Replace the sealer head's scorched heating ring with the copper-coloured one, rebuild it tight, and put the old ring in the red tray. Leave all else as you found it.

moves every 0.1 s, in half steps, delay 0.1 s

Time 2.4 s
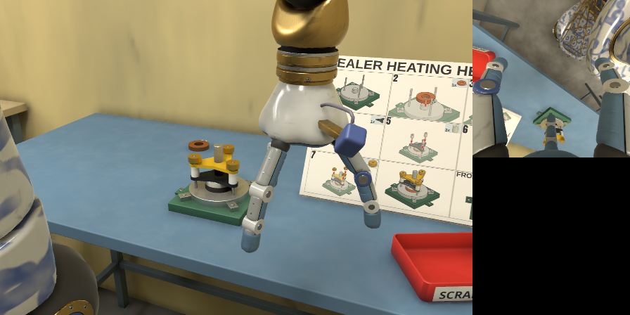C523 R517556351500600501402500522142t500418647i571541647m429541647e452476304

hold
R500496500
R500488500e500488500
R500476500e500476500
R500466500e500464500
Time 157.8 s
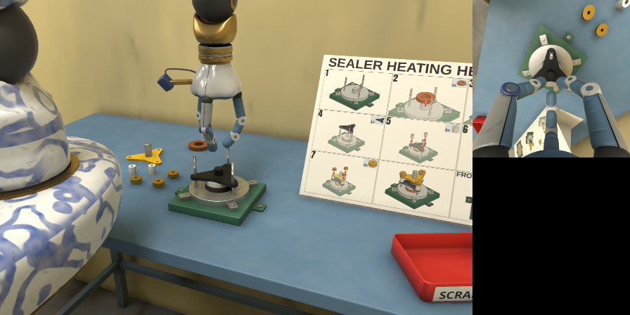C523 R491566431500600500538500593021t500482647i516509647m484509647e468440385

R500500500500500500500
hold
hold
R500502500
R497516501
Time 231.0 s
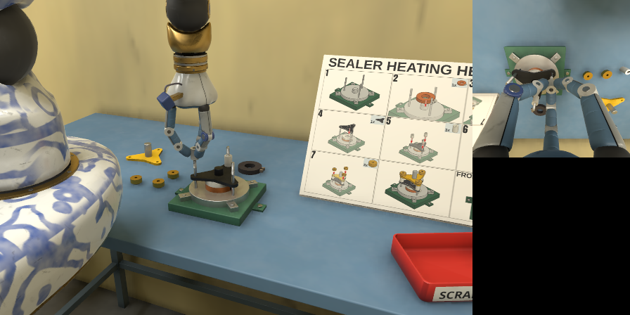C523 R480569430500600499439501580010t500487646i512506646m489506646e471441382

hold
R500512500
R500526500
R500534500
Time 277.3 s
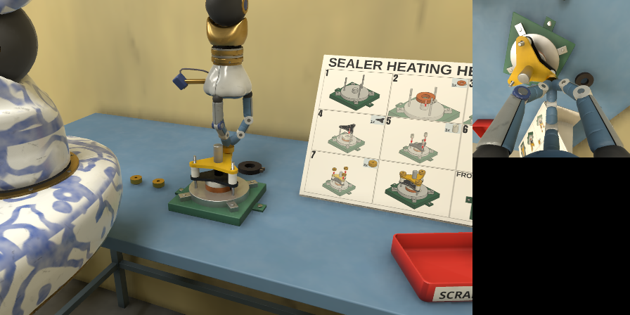C523 R496568442500600500536500593000t500494647i507504647m493505646e472444393

R500500500500380500500i495498497
R502500501500380500500
R500500500500380500500m504498498e534520469
R500500500500380500500t500503498
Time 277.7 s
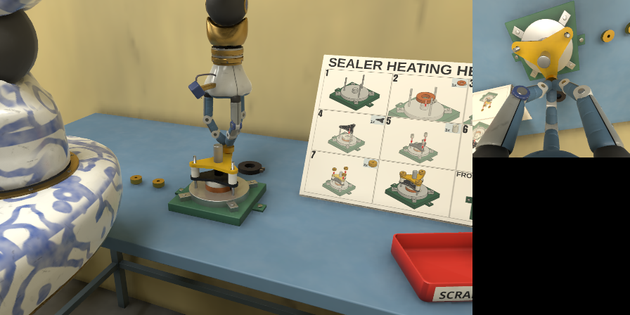C523 R495568442500600500441500581000t500494647i507504647m493505646e479448386

R500500500500380500500
R499500502500380500500
R500500500500380500500
R500500500500380500500i496498498e535532467
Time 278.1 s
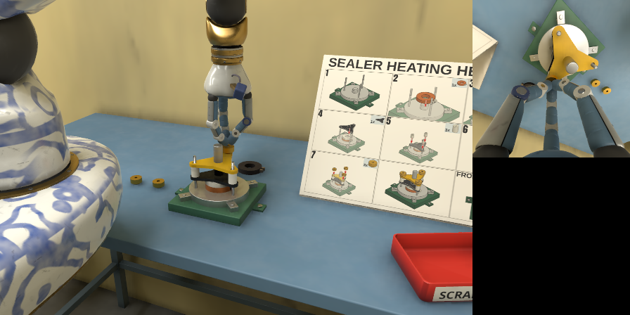C523 R496568442500600500401500516000t500494646i507504647m493505646e484452381

R500500500502378501500
R500506500502414501500
R500514500
R500514500498528499500
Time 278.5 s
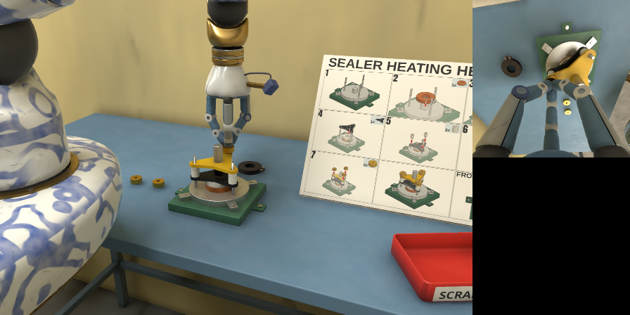C523 R496569442500600500415500447000t500494646i507504646m493505646e491458376

R498510499500584500500i495498498m504497498
R500510500500614500500t500507496i491495495m508495495
R500510500499624502500t500509495i488494493m510493493e475478530
R500510500499626502500e475480530
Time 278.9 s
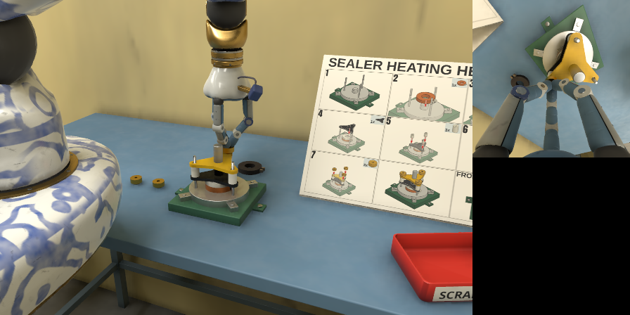C523 R495569442500600500401500515000t500494646i507504646m494505646e486453381

R500510500500626500500t500509496m510493494e472480533
R500508500498626499500t500509496i488493494e471480535
R500508500498624499500
R500510500500624500500
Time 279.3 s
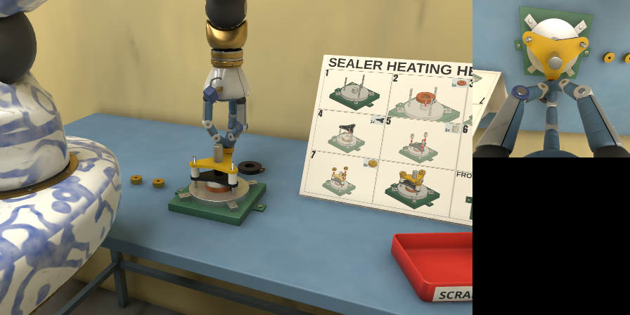C523 R495569442500600500451500587000t500495646i507504646m494505646e479448387

R502510501500624500500
R502510501500626500500
R503510499500624500500
R503510499500624500500e479494528
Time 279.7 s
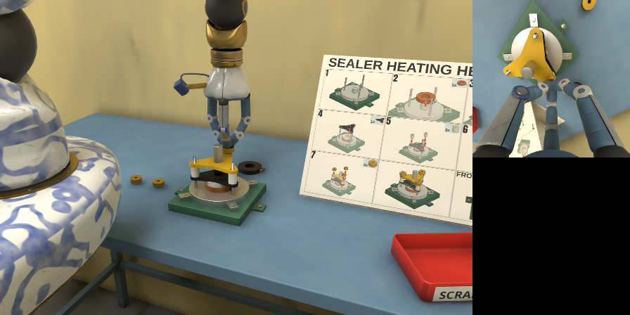C523 R495569442500600500536500593000t500495646i507504646m494505646e473445393

R503510499498626499500e480496528
R503510499498626499500
R503510497498624499500
R502510496498624499500
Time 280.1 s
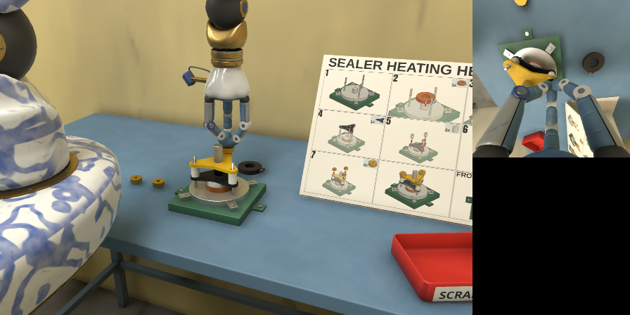C523 R495569442500600500596500529000t500495646i507503646m494505646e468443399

R502510496498624499500
R502510496498626499500
R502510496498624499500
R502510496498590499500
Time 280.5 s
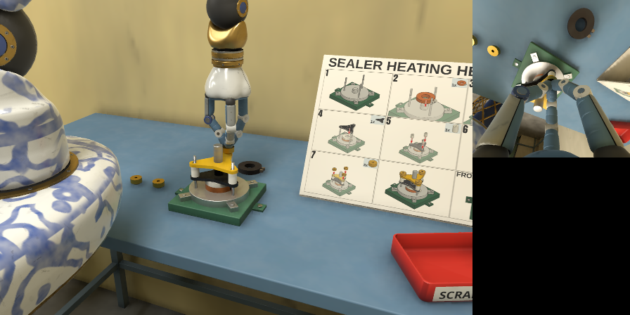C523 R495569442500600500583501444000t500495646i507503646m494505646e462443404

R502510496498542499500
hold
hold
R500492496
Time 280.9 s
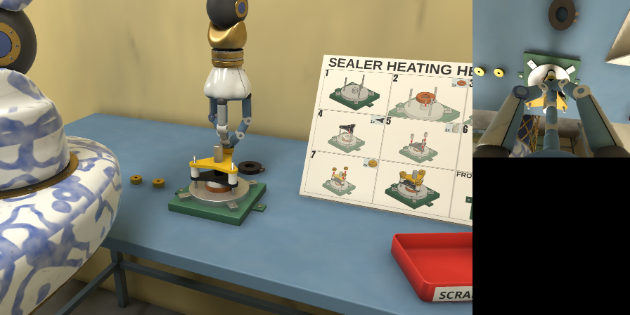C523 R495569442500600500572500430000t500495646i507503646m494504646e461443406

R500472496500500500500e489486480
R496456500500488500500e484480473
R488456501500470500500
R478476505500446500500t500503497i494497495m505496496
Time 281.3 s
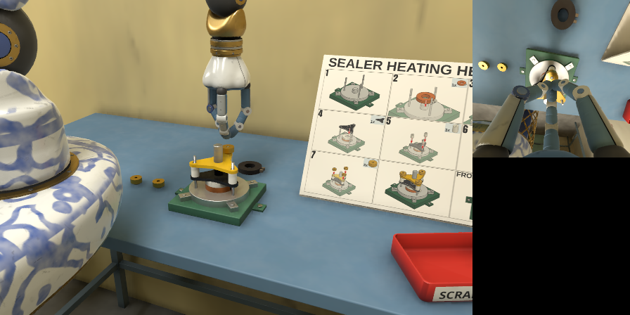C523 R494562442500600500578500438000t500494646i506504647m494505646e457439401

R469498506500428500500t500492499i505503498m495502499
R463510505500418500500t500485500i512507500m488506500
R462514507500414500500t500485501i512507501m488507501
R462516507499412502500
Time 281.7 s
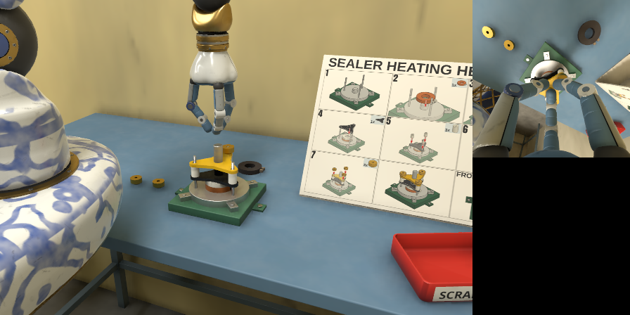C523 R487563443501600500600499492019t500482646i515509646m485509646e457438399

R463518505499412502500
R463518505501412503500t500499500
R460518506502412501500m499500500
R460520506500412500500e518508499
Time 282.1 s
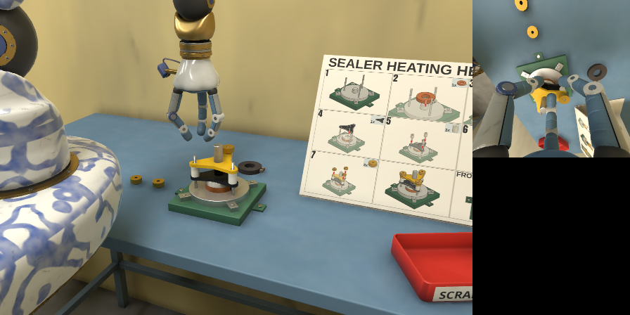C523 R479567444500600500584500554028t500478647i519511647m481511646e458439399

R462522507500412500500e521510503
R464524506501414503500e516512507
R463526505501412503500e517514512
R461528504500412500500e518516515
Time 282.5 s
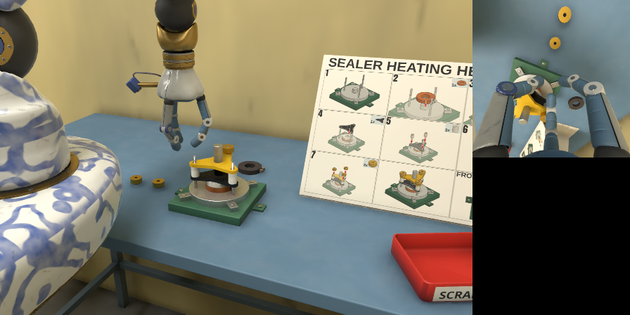C523 R470572445500600500533500594028t500478647i519511647m481511646e462441401

R463528505500412500500
R463528505500412500500
R463530505502414501500
R464534506502422501500
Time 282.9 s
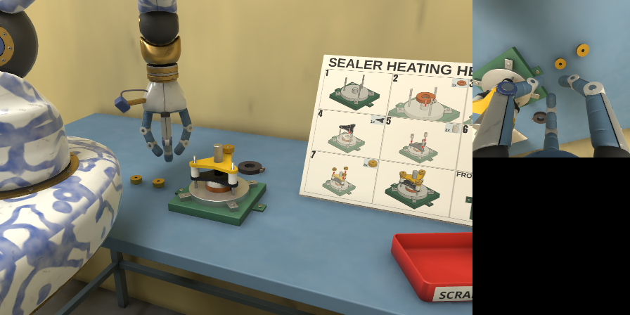C523 R462578446500600500469500595028t500478647i519511647m481511646e465445405

R470536504500434500500
R481538502500458500500
R491534500500482500500
R498520499
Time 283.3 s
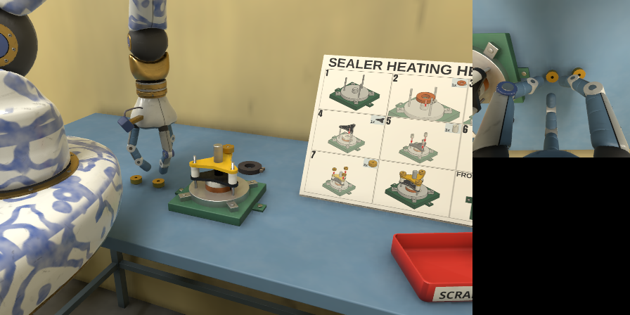C523 R458586447500600500439500579028t500478647i519511647m481511646e466450413

R500506500
hold
R500500500500500500500
hold
hold
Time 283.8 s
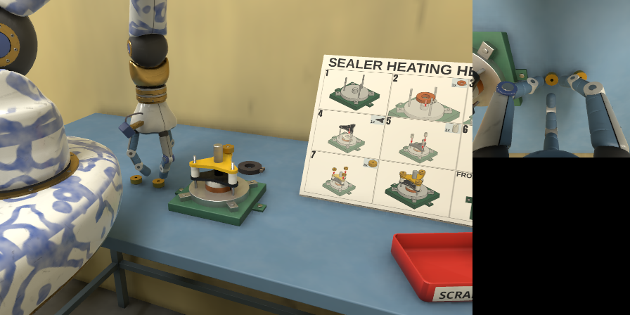C523 R458587447500600500439500579028t500478647i519511647m481511646e466451414

hold
R500514500
R497530501
R497534501
R500524500
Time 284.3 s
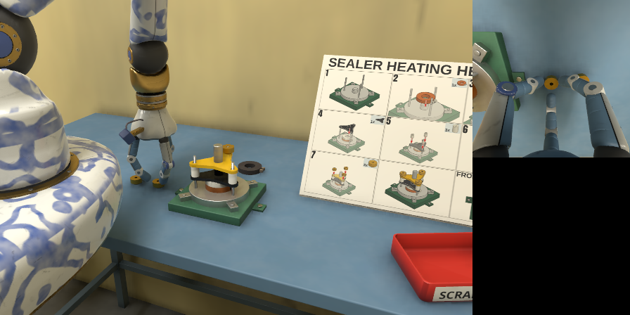C523 R457592447500600500439500579028t500478647i519511647m481511646e466454418

R501512498
R500504500500502500500
hold
Rt500503500i497499500m502499500
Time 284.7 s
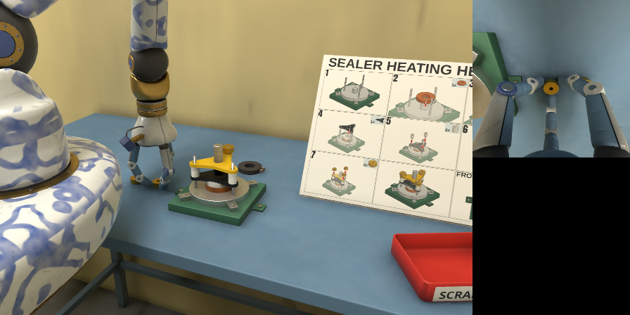C523 R457594447500600500440500580028t500478647i519511647m481511646e465455420

Rt500505500i496498500m504498500
Rt500505500i496498500
Rt500505500i495497500m504498500
Rt500502499i497498499m502499499
Rt500505497i493496496m506496496
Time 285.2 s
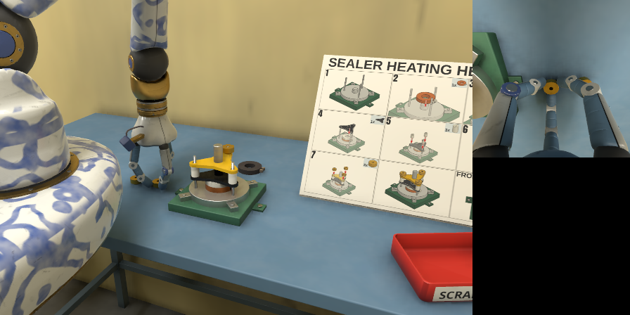C523 R457594447500600500440500580022t500482647i516510648m483510647e465455420

Rt500508495i489494493m511494494
Rt500509496
R500498500i490494495
R500490500t500508497
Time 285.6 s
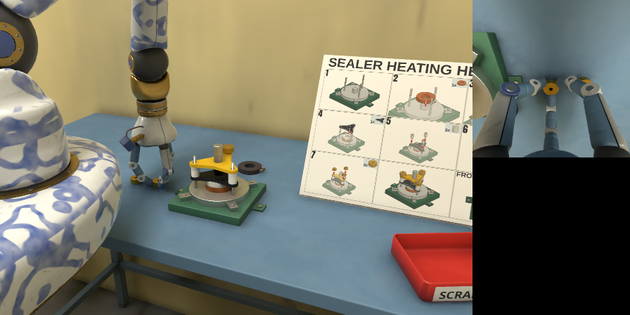C523 R457594447500600500440500580020t500483646i515509646m484509646e465455420

R500482500m511494495
R500470500
R500462500
R500464500
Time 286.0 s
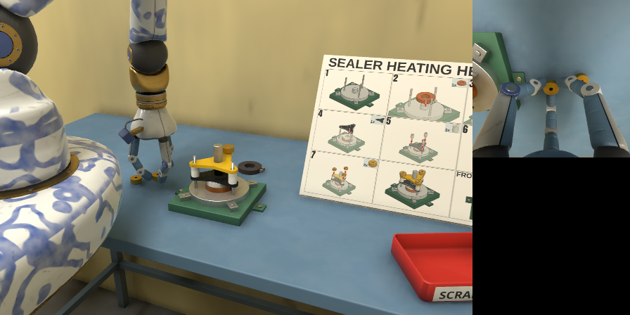C523 R457588447500600500440500580020t500483646i515509646m484509646e466451415

R501474498
R500486500
hold
hold
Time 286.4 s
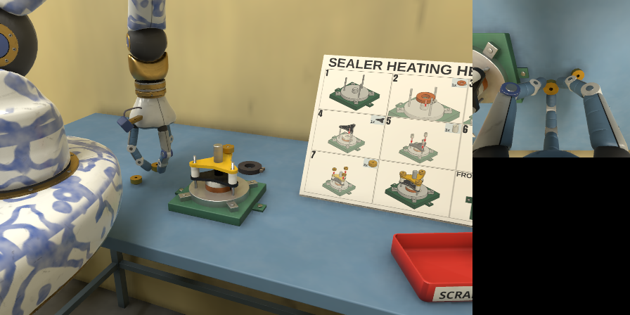C523 R457584447500600500440500580020t500483646i515509646m484509646e466449411

hold
R507482494500494500500
R517464486500488500500
R537446471500474500500
R555436457500462500500
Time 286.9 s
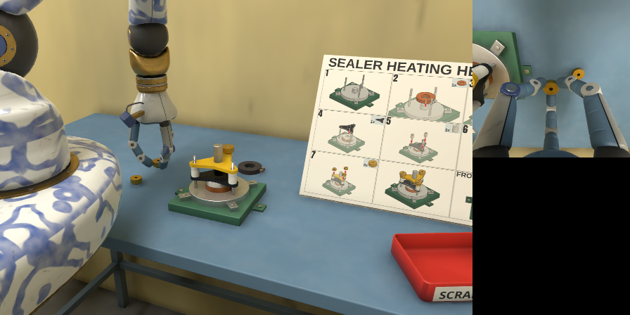C523 R460579445500600500434500576020t500483646i515509646m484509646e467445402

R566428447500454500500e510468386
R570428444500452500500
R563440449499458502500
R548462463499466502500
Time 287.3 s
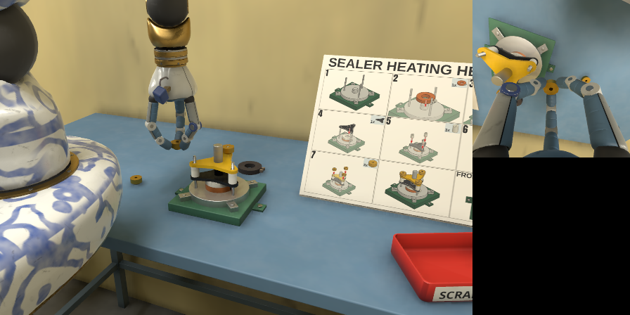C523 R472566435501600500416500554020t500483646i515509646m484509646e468440384

R530494478498478499500
R516522490498490499500
R505532498
R503528499
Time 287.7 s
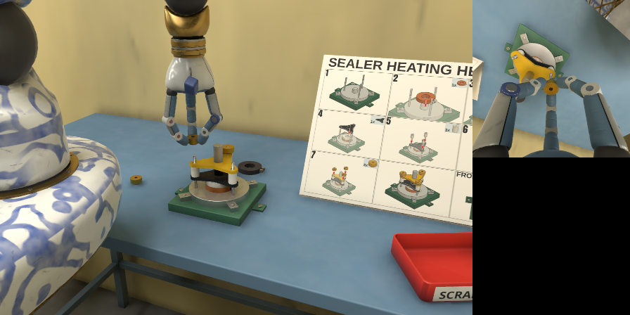C523 R480565430500600500408500538020t500483646i515509646m484509646e471440378

R499516497
hold
hold
Ri490495495m510493495
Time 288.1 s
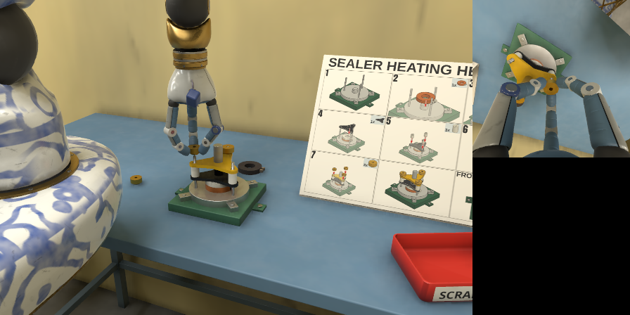C523 R480567429500600499408500538020t500483646i515509646m484509646e472441379

hold
hold
R499502502
R499506502502500501500
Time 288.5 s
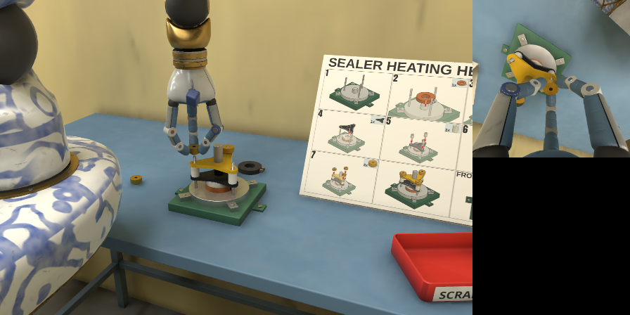C523 R480568429500600499408501538020t500482646i515509646m484509646e472441379

R500508500
R500508500
R500508500
R502508501
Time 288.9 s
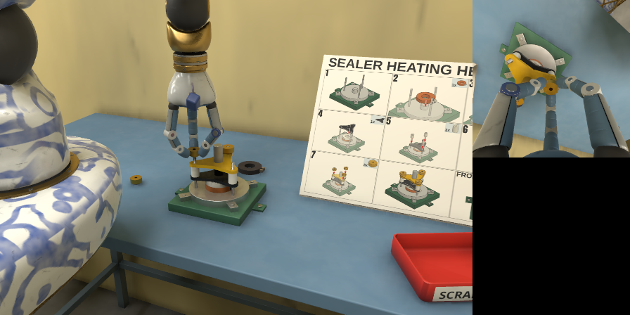C523 R479569430500600500408500538020t500482646i515509646m484509646e473442380

hold
R500500500
hold
hold
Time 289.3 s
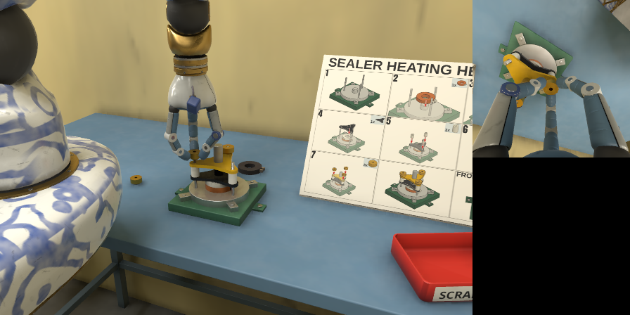C523 R480570430500600500408500538020t500482646i515509646m484509646e474443381

R500506500
R500510500500502500500
R500508500500510500500
R500504500500526500500
R500502500500550500500
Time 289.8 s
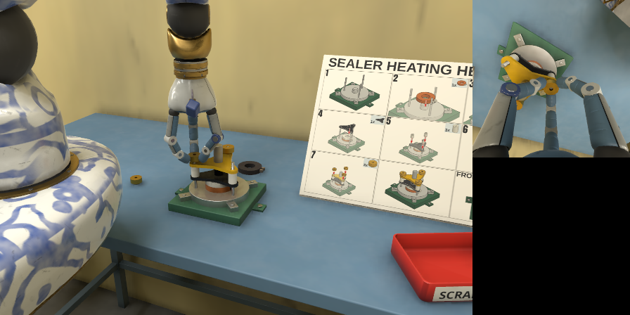C523 R480572430500600500410500543020t500483646i515509646m484509646e474443382

R500500500500572500500
R500500500500584500500
R500502500500586500500
R500502500498586499500e485494518
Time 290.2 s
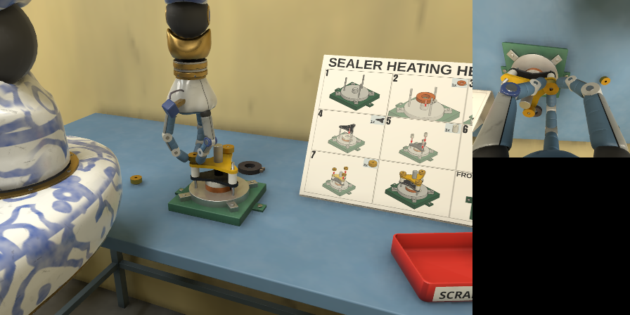C523 R479572430500600501445500583020t500483646i516509646m484509646e469441386

R500500500498578499500
R502500501500550500500
hold
hold
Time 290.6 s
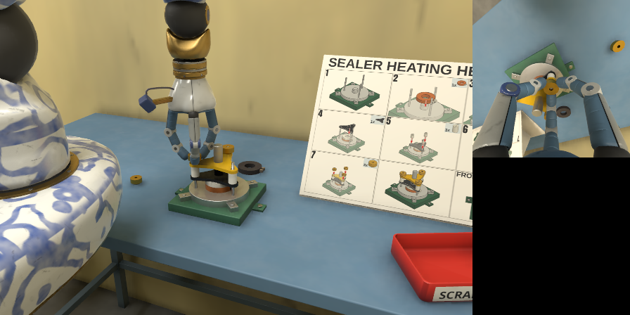C523 R479572430500600500486500599020t500483646i516509646m484509646e467440388

R501502498500500500500t500506497i492496497m507495496
Rt500502499i497499499m502498499
Rt500499500i501500500m499500500
Rt500498500i501500500m499500500
Rt500498500i501501500m498500500
R500500500t500498500m499500500
Rm499500500
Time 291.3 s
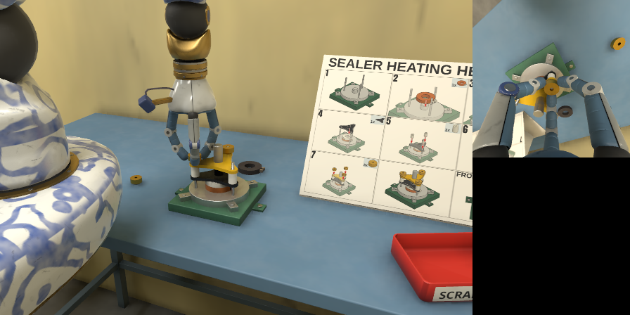C523 R480572430500600500487500599025t500480646i518510647m482511646e467440388

Ri500500499
R500498500
R499482502
R501466503500498500500t500502500i498499500m502499500
R502458501500484500500t500504501i497498501m503498501
R500460500500466500500
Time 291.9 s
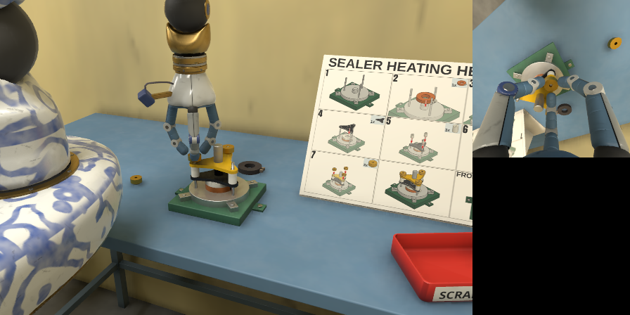C523 R480567430501600500485500599024t500480646i517510646m483510646e463437385

R500474500499436502500t500505500i497498500m504497500
R500488500499410502500t500506500i495498500m505497500
R502498501500396500500t500506500i495498500m505497500
R500500500500394500500t500505500i496498500m505497500
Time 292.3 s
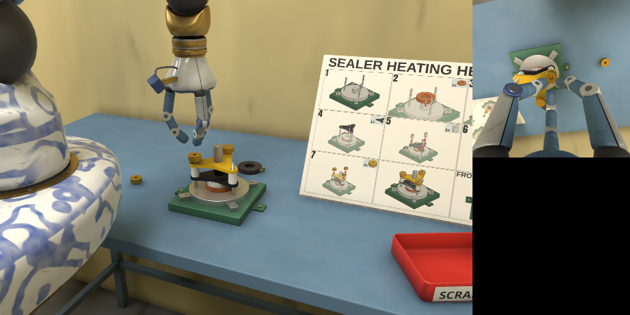C523 R480562430500600500438500578013t500487647i513508647m487507647e465437380

R500500500500394500500t500506500i496497500m505497500
R500500500500396500500t500506500i496497500m506497500e536520470
R500500500500394500500t500505500i496497500m506497500
R500502500500396500500i495497499m505497499
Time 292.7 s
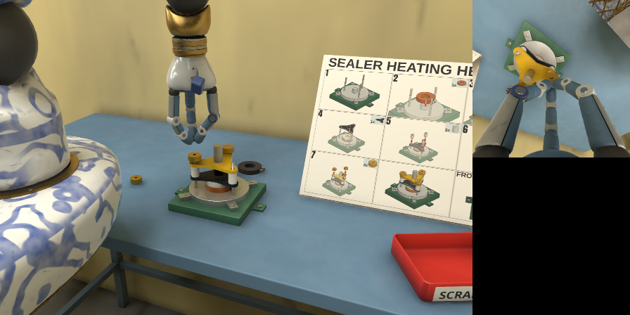C523 R480562430500600500401500511001t500493647i509505647m492505648e472441374

R500508500500396500500t500503499i498499499m504497498
R500516500500394500500t500506497i494497497m507495496
R500520500502394501500
R500522500502402501500
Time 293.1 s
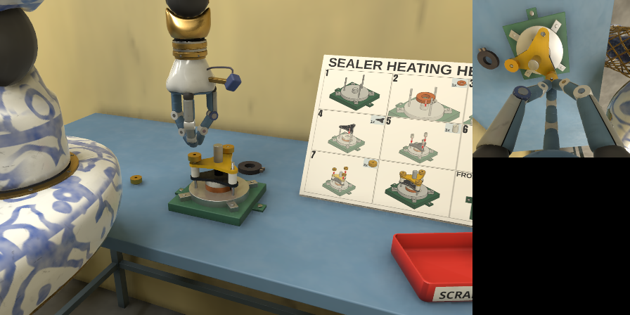C523 R480565430500600500421500438000t500494648i507505647m494504648e481448369

R500524500500438500500
R498522499500486500500
R500514500500546500500
R501512498498596499500t500507496i493496496m508494495e480480528
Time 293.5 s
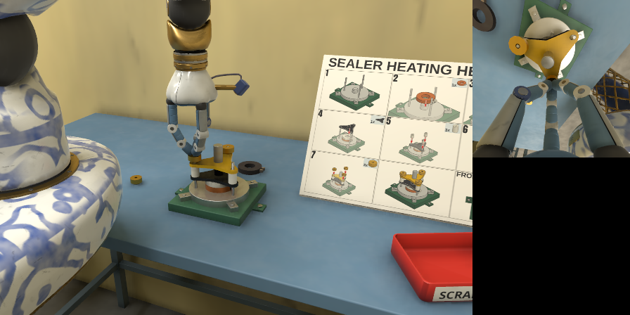C523 R479568430500600501444500417000t500494647i507505647m495504647e484450370

R501512498498618499500t500510495i489493494m512492493e473476534
R501512498500624500500t500511494i488493492m513491492
R501510498500626500500
R499510497497626501500
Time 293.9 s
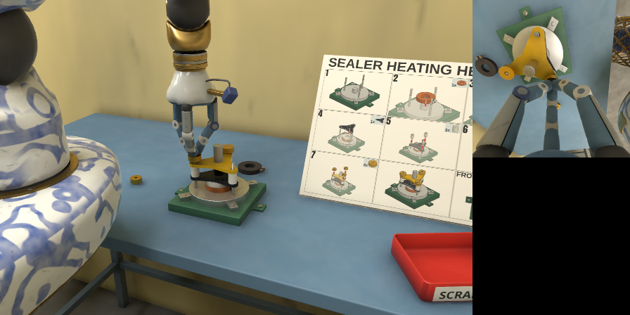C523 R480568430500600501401500486000t500494647i507504647m495505647e476444376

R499510497497626501500
R499510497499624502500
R499510497500626500500
R498512499497624501500e479492532
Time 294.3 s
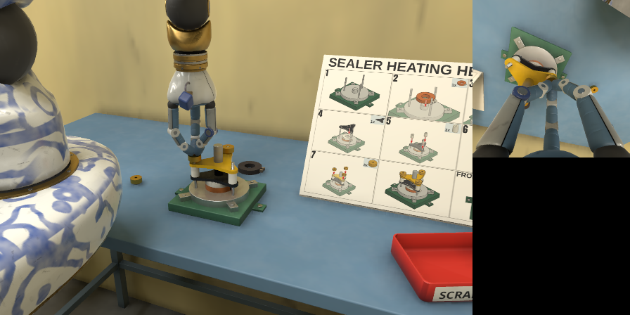C523 R480568430500600501427500569000t500494647i507504646m495504647e469440383

R498510499497624501500e482496529
R498512499499624502500
R498512499500624500500
R497512501500626500500
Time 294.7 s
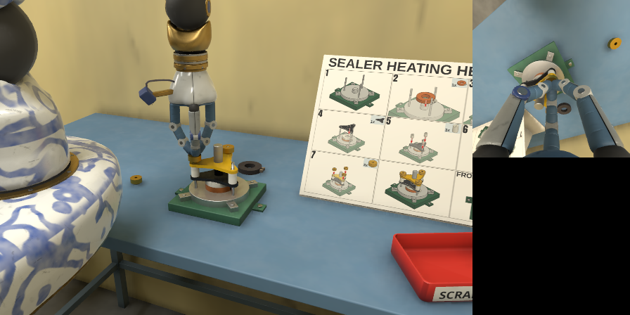C523 R480568430501600500496500600000t500494647i507504646m495504647e465438387

R497512501500624500500
R497512501500624500500
R499512502500624500500
R499512502502626501500
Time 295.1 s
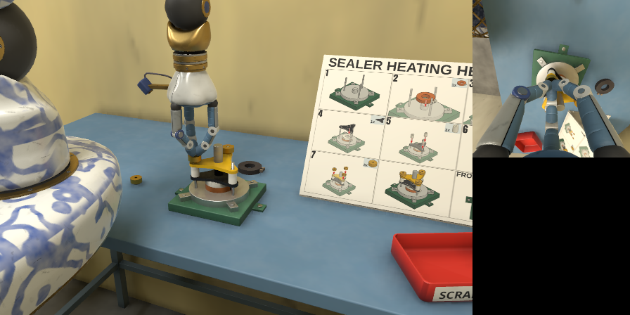C523 R480568430501600500583500556000t500495647i507504646m495504647e457437393

R499512502502626501500e490502522
R499512502500624500500e492504523
R501512503500624500500
R501512503500618500500
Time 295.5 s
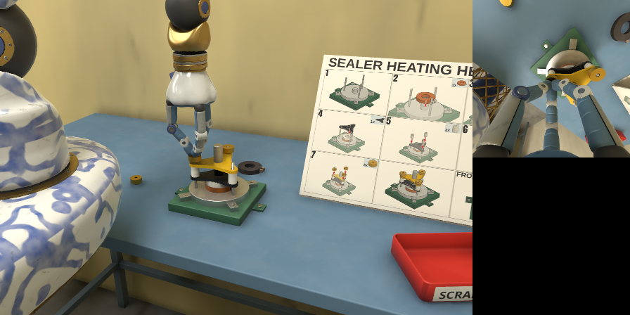C523 R479569430500600500596500471000t500495647i507504646m495504647e454436397

R501512503500576500500
hold
hold
R502512501501502498500
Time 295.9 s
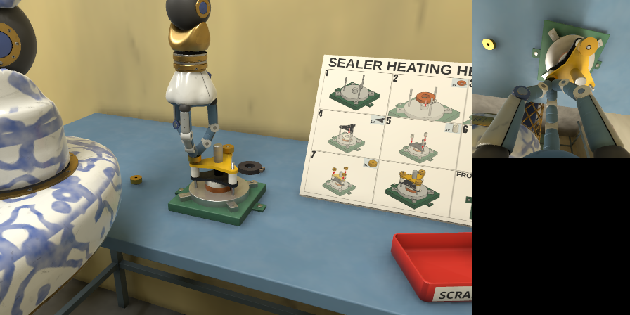C523 R479569430500600500574500433000t500495647i507504646m495504647e452436399

hold
hold
R504502502
R504494502500494500500
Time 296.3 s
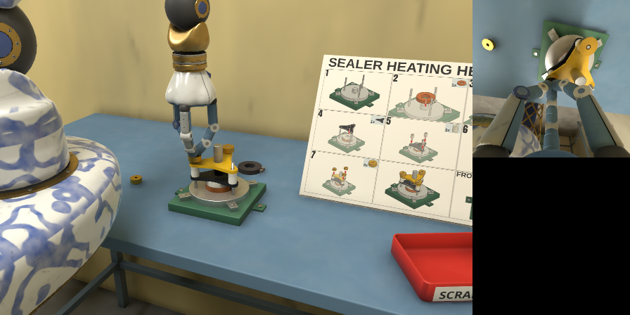C523 R479568430500600500574500433000t500494647i507504646m495504647e452436398

R501494503500452500500
R499496502500408500500
R500498500502386501500
R502498501502380501500
